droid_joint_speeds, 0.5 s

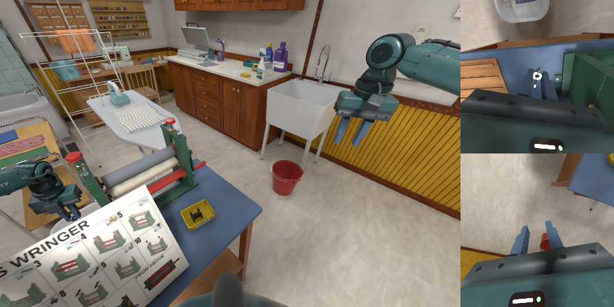R joints 105 51 -95 81 99 -99 46, 518 -320 353, -1 1 -100, 27 96 1, 34. L joints 74 60 -104 55 -81 63 20, 476 544 66, -1 2 -100, 44 -90 -2, 17. Torso joints 497. Base. Camera 115 -1 623, 79 -1 -62, -1 -100 0

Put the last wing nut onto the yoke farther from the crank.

[0.01, 0.00, 0.00, -0.01, 0.00, -0.01, 0.00, 0.69, 0.64, 0.23, -0.08, 0.37, -0.10, 0.52, 0.40, 0.92, -0.004, 0.000, 0.000, 0.000]
